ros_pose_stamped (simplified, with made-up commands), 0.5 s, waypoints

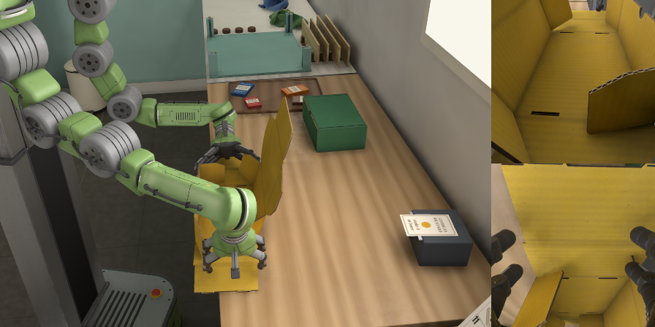R 573 -293 895, -12 40 -91, -96 -27 1, 101, tips 19 -59 146, 18 59 147, -18 59 146, -18 -59 147. L 487 31 902, 28 -92 -26, -96 -29 -2, 126, tips 19 91 135, 18 -92 135, -18 -92 135, -18 91 135. Base. Camera 790 -1115 1711, -18 82 -55, 98 19 -3
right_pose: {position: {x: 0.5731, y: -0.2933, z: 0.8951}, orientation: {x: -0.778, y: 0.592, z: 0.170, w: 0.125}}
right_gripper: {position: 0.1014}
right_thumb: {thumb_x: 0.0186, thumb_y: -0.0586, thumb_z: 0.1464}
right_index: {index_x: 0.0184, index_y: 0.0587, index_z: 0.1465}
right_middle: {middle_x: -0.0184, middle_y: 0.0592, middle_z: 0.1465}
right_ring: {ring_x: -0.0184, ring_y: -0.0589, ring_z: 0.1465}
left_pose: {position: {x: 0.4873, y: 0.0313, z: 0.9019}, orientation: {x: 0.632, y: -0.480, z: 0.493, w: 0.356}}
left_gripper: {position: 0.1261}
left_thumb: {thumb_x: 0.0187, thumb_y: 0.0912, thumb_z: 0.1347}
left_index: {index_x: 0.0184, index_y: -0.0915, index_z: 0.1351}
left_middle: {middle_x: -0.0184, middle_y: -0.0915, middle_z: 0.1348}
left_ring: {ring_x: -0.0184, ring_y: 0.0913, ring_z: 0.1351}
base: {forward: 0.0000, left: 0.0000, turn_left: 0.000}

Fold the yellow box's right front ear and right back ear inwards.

right_pose: {position: {x: 0.5352, y: -0.3316, z: 0.8992}, orientation: {x: -0.676, y: 0.726, z: 0.120, w: 0.027}}
right_gripper: {position: 0.0942}
right_thumb: {thumb_x: 0.0185, thumb_y: -0.0555, thumb_z: 0.1466}
right_index: {index_x: 0.0184, index_y: 0.0540, index_z: 0.1466}
right_middle: {middle_x: -0.0184, middle_y: 0.0539, middle_z: 0.1465}
right_ring: {ring_x: -0.0184, ring_y: -0.0536, ring_z: 0.1466}
left_pose: {position: {x: 0.4868, y: 0.0310, z: 0.9023}, orientation: {x: 0.632, y: -0.480, z: 0.493, w: 0.357}}
left_thumb: {thumb_x: 0.0189, thumb_y: 0.0897, thumb_z: 0.1356}
left_index: {index_x: 0.0184, index_y: -0.0894, index_z: 0.1362}
left_middle: {middle_x: -0.0184, middle_y: -0.0916, middle_z: 0.1347}
left_ring: {ring_x: -0.0184, ring_y: 0.0910, ring_z: 0.1349}
base: {forward: 0.0000, left: -0.0001, turn_left: 0.000}
